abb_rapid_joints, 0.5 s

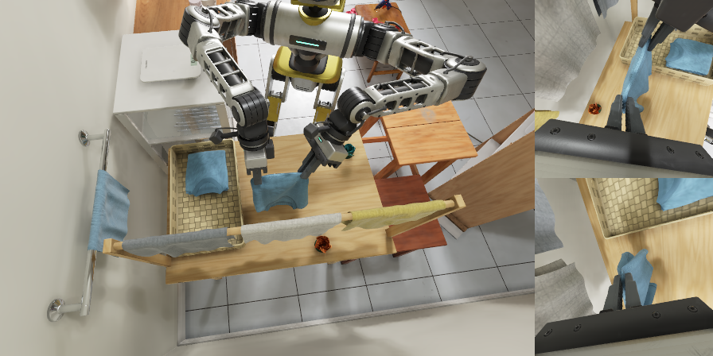R joints 120 10 -112 60 -64 74 -65, 587 -34 255, 31 13 -94, -88 -35 -33, 7. L joints 118 37 -101 97 96 -61 0, 541 81 258, 49 -33 -81, -81 -51 -29, 8. Torso joints 283. Base. Camera 838 57 885, -38 -10 -92, -25 97 0
T_ROB_R: MoveAbsJ [120.3,9.7,-111.7,60.3,-64.3,74.2,-65.5], vmax, fine, tool0;
T_ROB_R: g_MoveTo 6.6;
T_ROB_L: MoveAbsJ [117.6,36.7,-100.5,96.7,95.9,-61.1,-0.2], vmax, fine, tool0;
T_ROB_L: g_MoveTo 7.5;
Set_torso [283.2];
Set_base [0.0,0.0,0.0];

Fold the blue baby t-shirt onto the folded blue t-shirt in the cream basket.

T_ROB_R: MoveAbsJ [120.1,18.0,-112.2,62.1,-66.3,74.1,-71.6], vmax, fine, tool0;
T_ROB_R: g_MoveTo 5.5;
T_ROB_L: MoveAbsJ [116.1,25.1,-99.7,89.4,92.7,-59.2,6.1], vmax, fine, tool0;
T_ROB_L: g_MoveTo 8.1;
